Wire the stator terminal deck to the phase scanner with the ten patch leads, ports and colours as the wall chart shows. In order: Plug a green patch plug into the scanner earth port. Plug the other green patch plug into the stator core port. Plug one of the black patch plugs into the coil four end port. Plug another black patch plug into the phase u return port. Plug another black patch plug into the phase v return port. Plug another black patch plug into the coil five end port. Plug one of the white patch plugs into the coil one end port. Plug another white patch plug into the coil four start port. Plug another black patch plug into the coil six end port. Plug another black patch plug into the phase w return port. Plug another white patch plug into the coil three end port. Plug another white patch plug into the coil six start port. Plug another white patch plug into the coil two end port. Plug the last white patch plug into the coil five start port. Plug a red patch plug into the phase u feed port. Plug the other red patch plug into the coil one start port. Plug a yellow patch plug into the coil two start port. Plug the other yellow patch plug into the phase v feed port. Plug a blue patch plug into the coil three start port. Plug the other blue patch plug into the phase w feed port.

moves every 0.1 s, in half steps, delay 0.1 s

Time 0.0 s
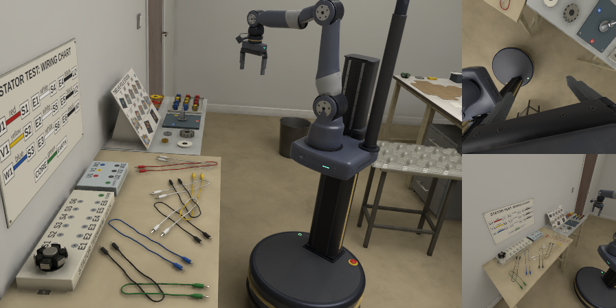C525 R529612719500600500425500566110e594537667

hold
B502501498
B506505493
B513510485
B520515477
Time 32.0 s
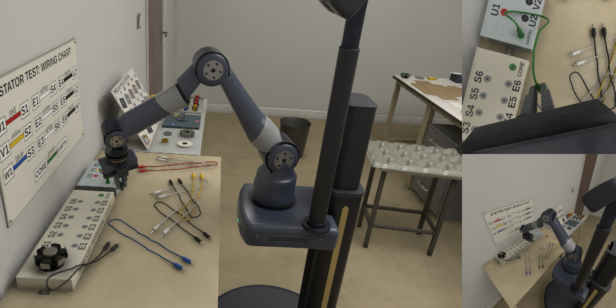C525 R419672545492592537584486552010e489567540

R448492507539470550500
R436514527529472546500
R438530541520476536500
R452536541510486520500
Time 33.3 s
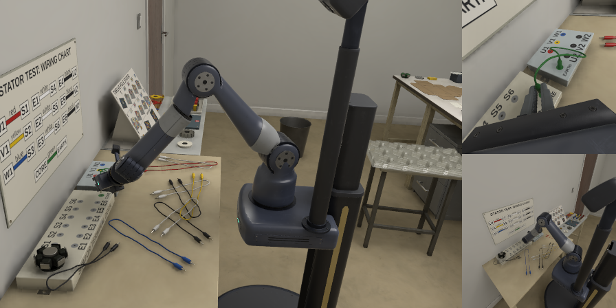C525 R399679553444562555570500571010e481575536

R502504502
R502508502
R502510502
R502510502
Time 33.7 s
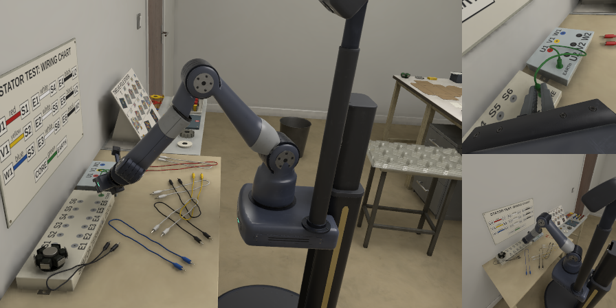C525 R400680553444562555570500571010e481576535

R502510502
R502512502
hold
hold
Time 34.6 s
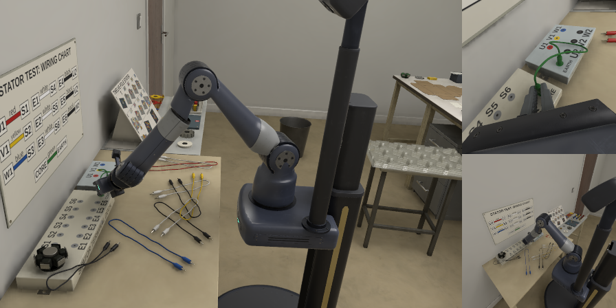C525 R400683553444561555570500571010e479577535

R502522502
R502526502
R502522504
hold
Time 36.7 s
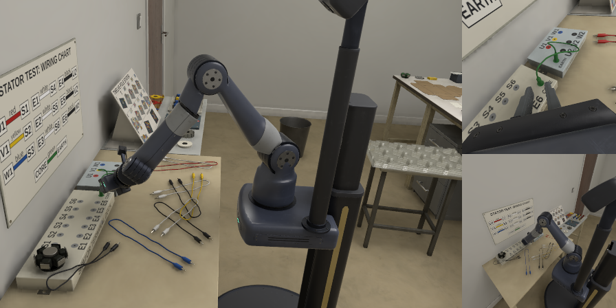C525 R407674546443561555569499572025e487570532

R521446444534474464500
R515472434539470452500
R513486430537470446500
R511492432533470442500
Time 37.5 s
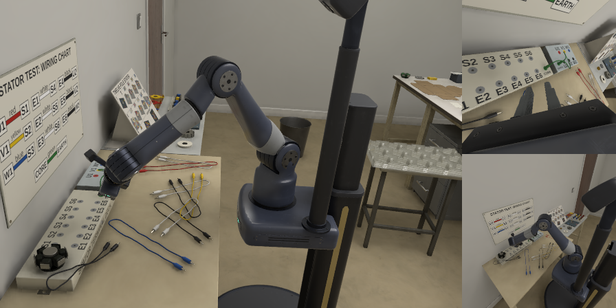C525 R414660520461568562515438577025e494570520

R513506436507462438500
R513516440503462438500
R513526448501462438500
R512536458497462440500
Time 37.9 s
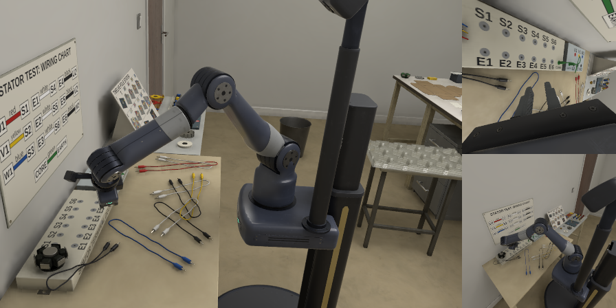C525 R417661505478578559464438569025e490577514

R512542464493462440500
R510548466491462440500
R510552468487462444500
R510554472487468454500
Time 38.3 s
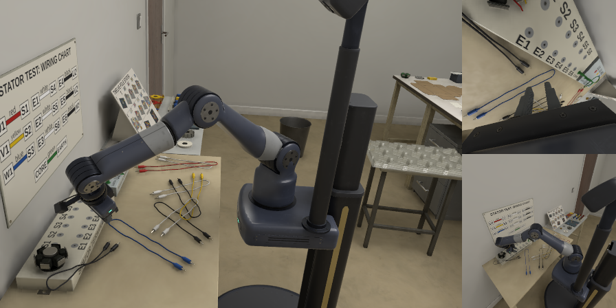C525 R419669495500585553422467553025e482589509

R508552478490476468500
R508544484494484480500
R506530490498492490500
R502518494
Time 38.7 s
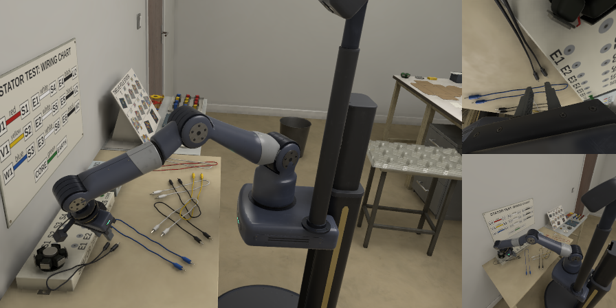C525 R421682488517586548406499535025e476602506

R502508498
hold
R502498502
hold
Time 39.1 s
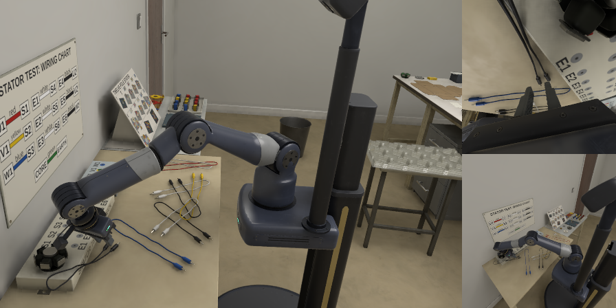C525 R421685487517586548406500534025e476604505

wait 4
R500498504
hold
hold
hold
R508498510500498500495
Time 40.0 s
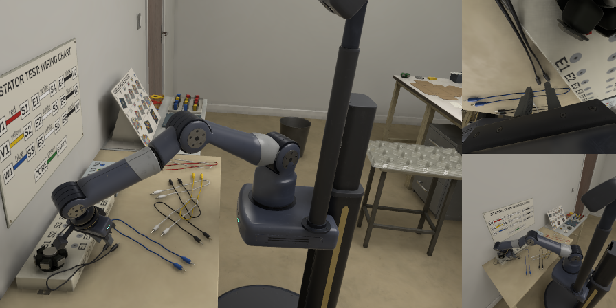C525 R421685488517586548406500534025e476604505

R514502522500496500500
R518512534500492500500
R520524538500488500500
R516536528500488500500
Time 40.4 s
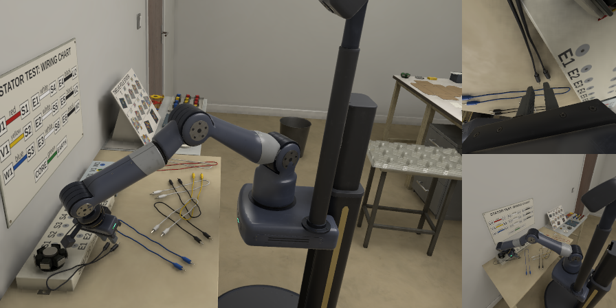C525 R424687493515586549404500530020e477599507

R506546514500490500500
R502542506500494500500
R502528504
R502514504
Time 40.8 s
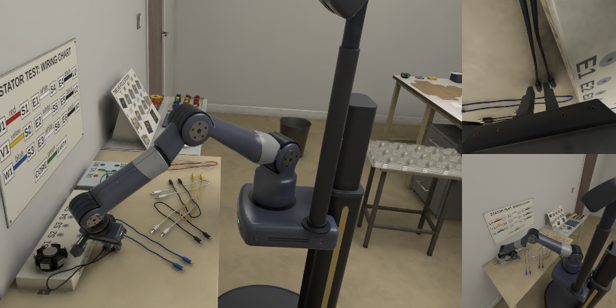C525 R425696496512586550403500523020e477600507

hold
R502504502498500500480
hold
R502504502500500500500
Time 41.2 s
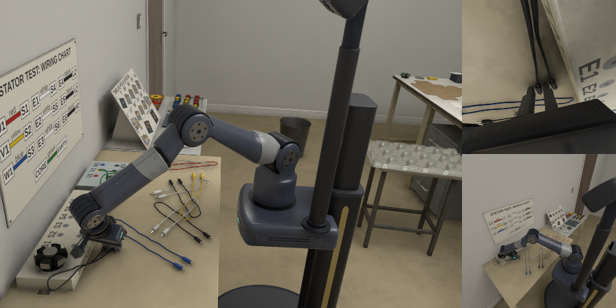C525 R425697496512586550403500523014e476600507

hold
hold
hold
hold
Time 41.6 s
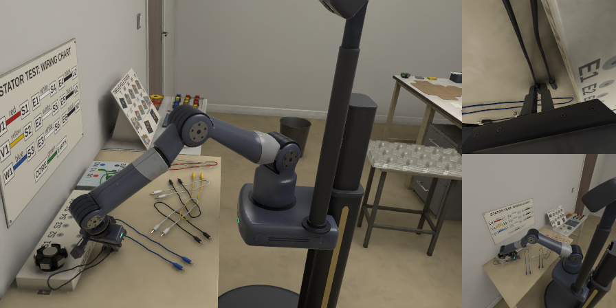C525 R425697496512586550403500523010e476600507

hold
hold
hold
R506488500
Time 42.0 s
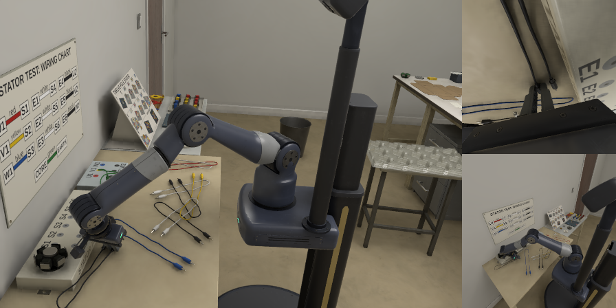C525 R425697496512586550403500523010e476600507

R508468496
R510440492
R514420488
R516400482498500506500
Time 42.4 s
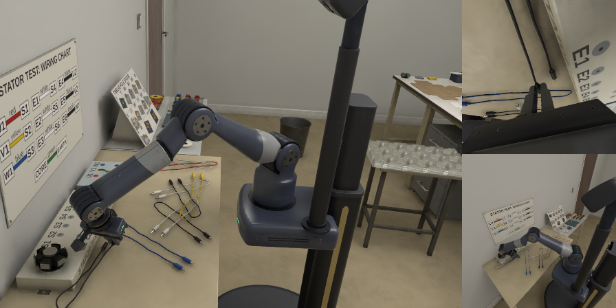C525 R426690495512586550403500523010e479596507

R516382480496502512500
R516372482496508526500
R512370482494514538500
R510366482491522548500
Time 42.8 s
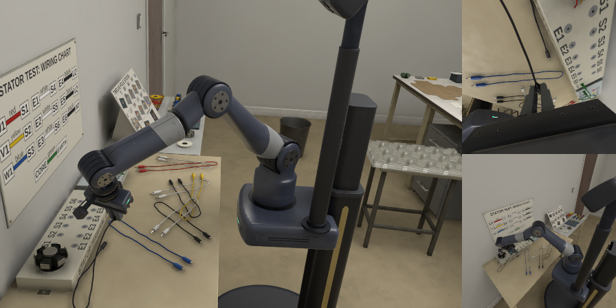C525 R430662490500588547405486527010e489580510

R506370484487528552500
R504370486483530556500
R504370486479532556500
R504372486475534554500
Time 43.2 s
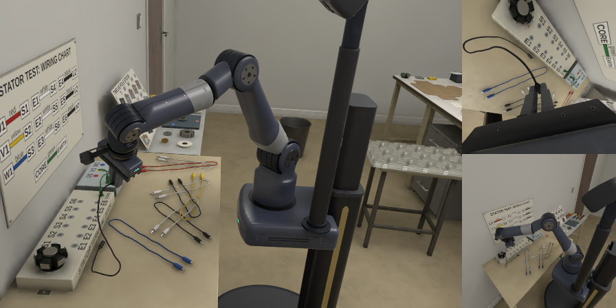C525 R431636486477588541422458546010e505564518

R502372488471534554500
R502372486465532554500
R504372486463530552500
R508374482461526548500
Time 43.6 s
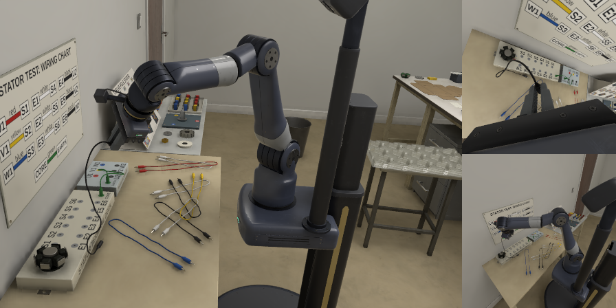C525 R431605482448580529462448576010e518554526

R514374476458524544500
R524388466460516538500
R532406456464510532500
R537430454468510528500
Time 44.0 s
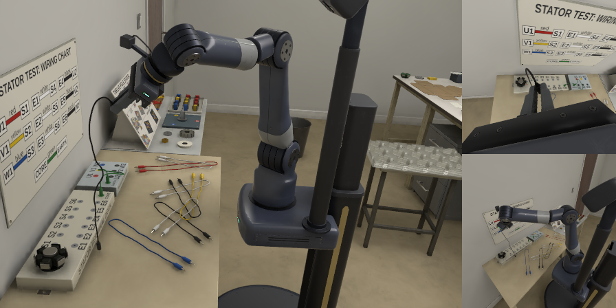C525 R436579475428568516489467594010e528550532

R534456458470508522500
R528478466472508520500
R520494476474508518500
R516504480478504516500
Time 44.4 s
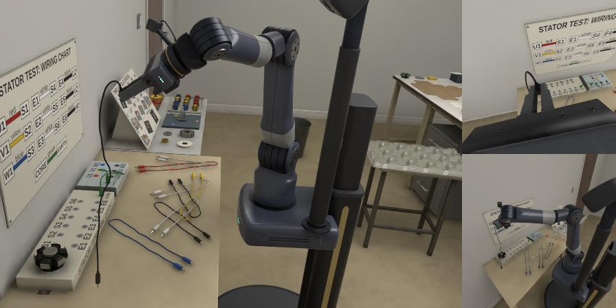C525 R442570467420559508499485599010e533549534

R518514482482500512500
R522530478488496508500
R522544476494494504500
R520558482
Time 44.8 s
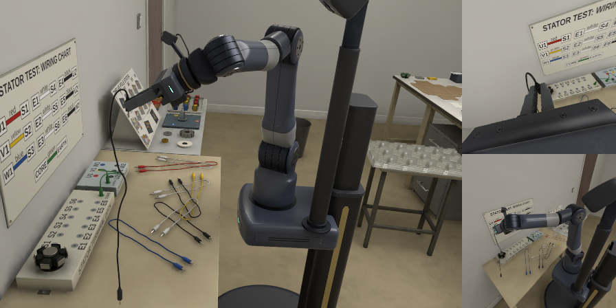C525 R447575461414552500500499600010e536548536

R514570490
R504572500
R496568510
R490560516
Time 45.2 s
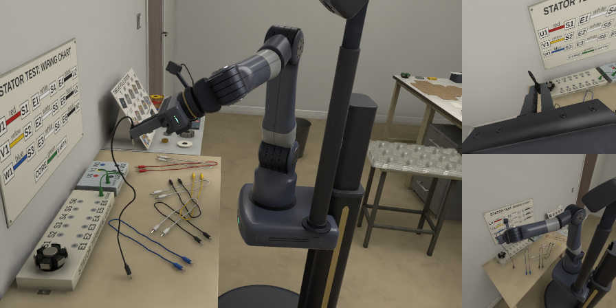C525 R449590459414551499499500600010e536548535

R488552518
R488542518
R490532516
R494522512
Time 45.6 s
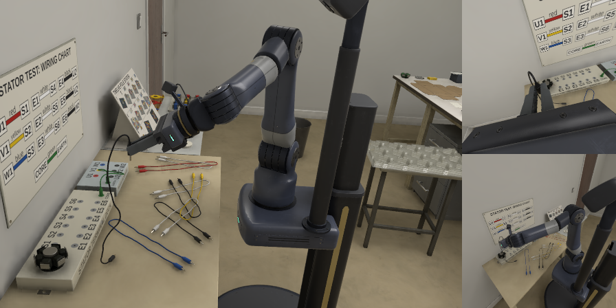C525 R446600462414552499499500600010e535548535

R496512508
hold
hold
hold
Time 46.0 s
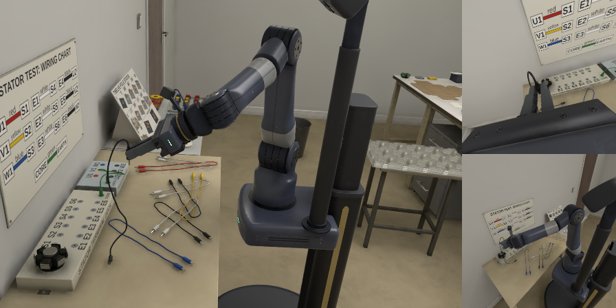C525 R445604463414552499499500600010e535548535

hold
hold
hold
hold
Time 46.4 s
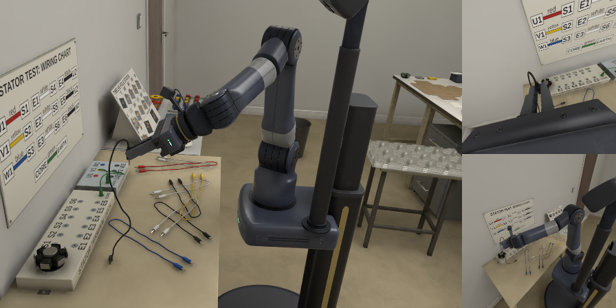C525 R445604463414552499499500600010e535548535

hold
R494510510
R488526520
R482546530500502500500
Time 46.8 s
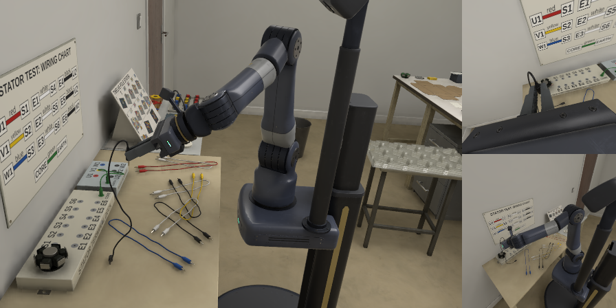C525 R444606464414552499499500600010e534548535

R476560540500504500500
R469574550498510498500
R467584556498518496500
R467590558500522494500
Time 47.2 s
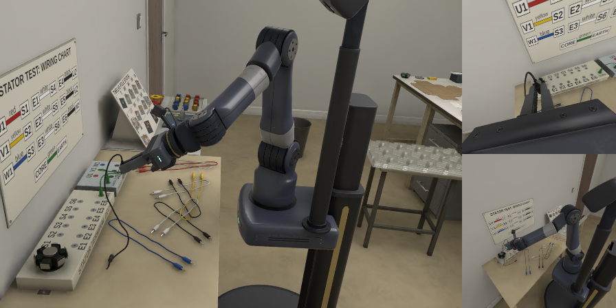C525 R438620473415553504505501600010e531549533

R467588558500524496500
R467586560498526498500
R467588560500528498500
R465584560500528498500
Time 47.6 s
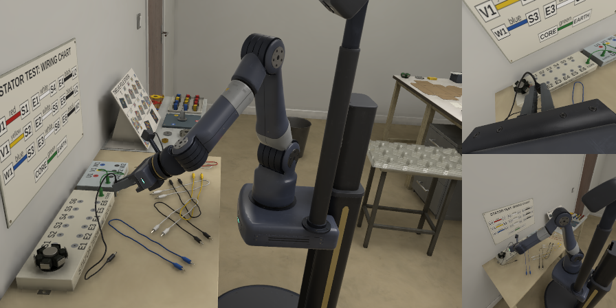C525 R431640486419555520524501597010e522553526

R463580560500526500500
R459580562502526502500
R455576564502526504500
R447566565502526504500
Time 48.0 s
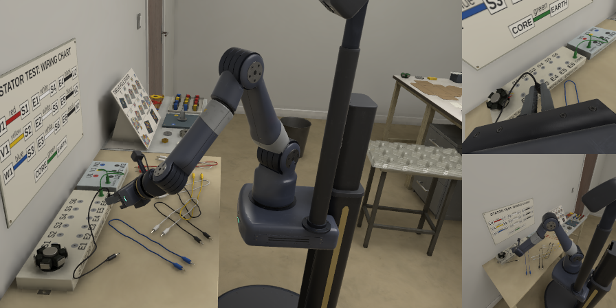C525 R422659499425555537543500590010e508562517

R441558565502522504500
R437548563502516504500
R437542559502512504500
R449536545
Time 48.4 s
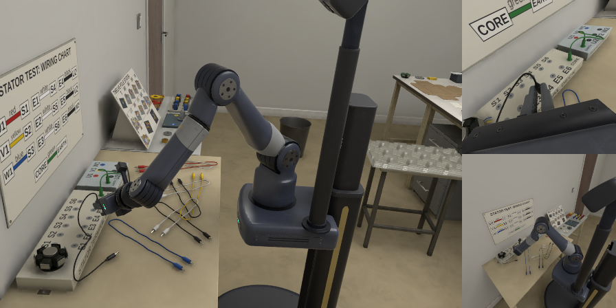C525 R410670511429552548556500583010e493573515

R464528532
R480520518
R490514510
R496508506
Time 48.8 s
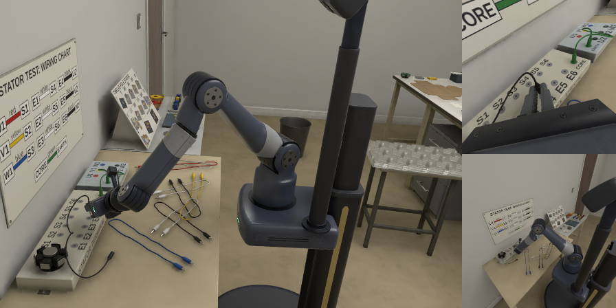C525 R401677518430551550558500582010e485580517

hold
R502500502
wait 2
R500504500
R500512500
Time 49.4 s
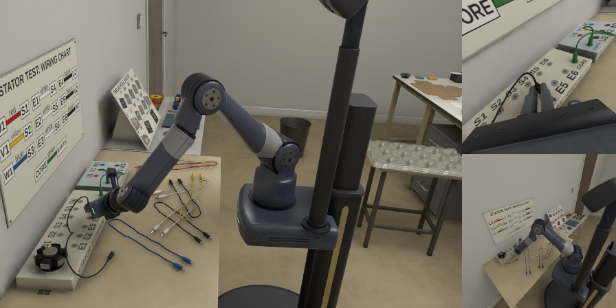C525 R400679519430551550558500582010e484581517

R502514500
R502510502
R502508502
R502510502
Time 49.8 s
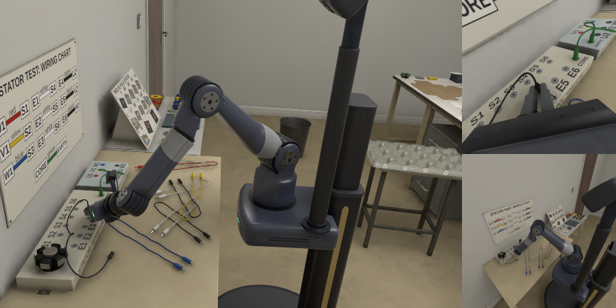C525 R400681519430551550558500582010e483583516

R502508502
hold
hold
hold
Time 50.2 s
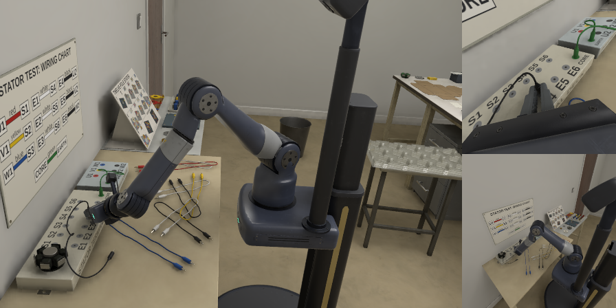C525 R400683519430551550558500582010e482584515

R502508502
R502516502
R502522502
R502526502
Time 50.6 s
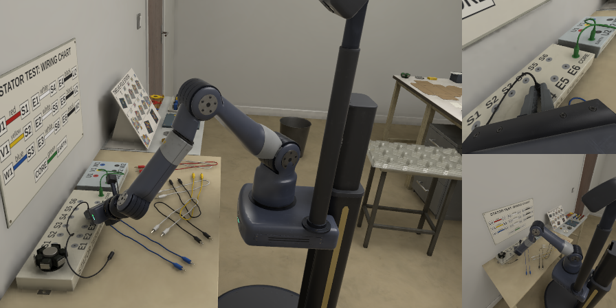C525 R400684519430551550558500582010e482585515

R502522502
R502518502
hold
hold
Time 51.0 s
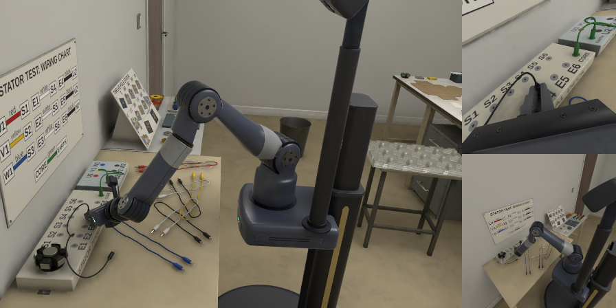C525 R400685519429549550558500581010e481586514

R502508502
R502498502
R502496502
hold
hold
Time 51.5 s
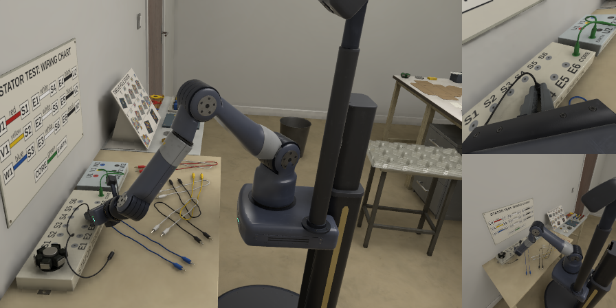C525 R400685519430551550558500582010e481585515

R502496502500500500516
hold
hold
hold
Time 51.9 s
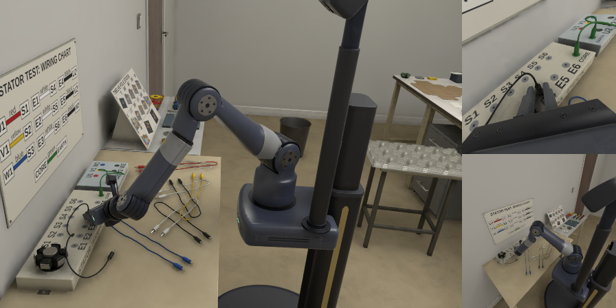C525 R400685519430551550558500582023e481585515

R508494496
R518486488
R532472480
R546458471
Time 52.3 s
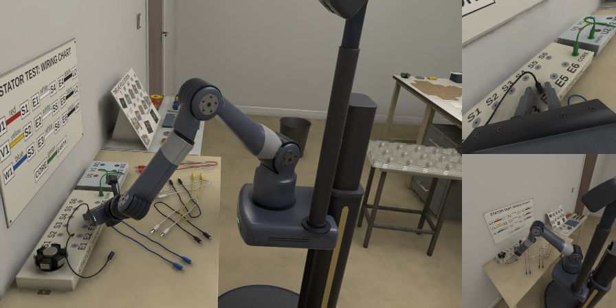C525 R402683517430551550558500582026e483583514

R552442467508496496500
R546428469522486486500
R536430472536478474500
R524448472546474465500
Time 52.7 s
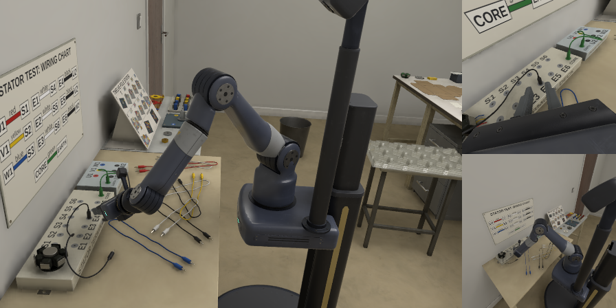C525 R412672510430551550553491584026e493574513

R516470470550472459500
R512484466550472457500
R512490462549472455500
R512492460547472453500
